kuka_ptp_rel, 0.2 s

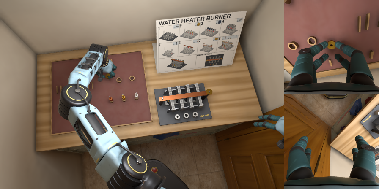R joints 77 17 -71 72 -107 100 141, 547 -77 241, 0 0 -100, 0 100 0, 112, tips 19 -66 131, 19 66 131, -19 66 131, -19 -66 131. L joints 40 85 -75 60 105 -58 -85, 324 660 58, 0 0 -100, -56 83 0, 16, tips 18 16 131, 19 -16 131, -19 -16 131, -19 16 131. Torso joints 821. Base. Camera 121 231 1077, 22 20 -95, 67 -74 0

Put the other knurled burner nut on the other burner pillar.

L: PTP_REL {A1 0.00, A2 0.05, A3 0.00, A4 0.18, A5 -0.07, A6 0.03, A7 0.15}
